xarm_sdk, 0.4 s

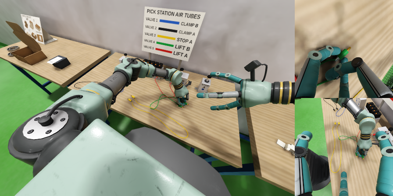R 436 -30 318, 9 81 -58, 83 -38 -40, 142, tips 0 -82 147, 71 41 147, -71 41 147. L 594 31 17, 5 -54 -84, 7 -84 54, 26, tips 0 -29 102, 16 -8 145, -15 -7 146. Base. Head 33 52. Camera 90 40 609, 52 33 -79, 54 -84 0
right.set_servo_cartesian([435.7, -30.5, 317.8, -145.8, -45.1, 39.6])
right.set_gripper_position(850)
right.move_thumb(0.0, -81.8, 146.7)
right.move_index(70.7, 40.8, 146.7)
right.move_middle(-70.7, 40.8, 146.7)
left.set_servo_cartesian([593.7, 31.1, 17.2, 147.0, -0.2, 5.1])
left.set_gripper_position(159)
left.move_thumb(0.0, -28.7, 102.3)
left.move_index(16.4, -8.0, 145.4)
left.move_middle(-15.1, -7.3, 145.7)
base.move(0.0, 0.0, 0.0)
head.move(32.6, 51.8)

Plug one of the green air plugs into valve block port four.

right.set_servo_cartesian([436.1, -30.4, 317.5, -145.8, -45.0, 39.6])
left.set_servo_cartesian([593.0, 30.9, 12.3, 147.0, -0.1, 5.1])
left.set_gripper_position(209)
left.move_thumb(0.0, -28.6, 102.4)
left.move_index(16.0, -14.3, 148.4)
left.move_middle(-21.4, -17.8, 148.5)
